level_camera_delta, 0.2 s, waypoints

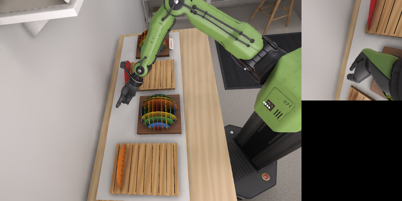R -265 719 439, -57 28 -77, -22 86 47, 5, tips 15 33 125, 15 61 126, 7 43 74, -10 41 65. Base. Camera 843, -13 84 53, 99 15 0

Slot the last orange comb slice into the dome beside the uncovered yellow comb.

R502509501522482515501t500500500i500500500m500500499r500500500 B500500500
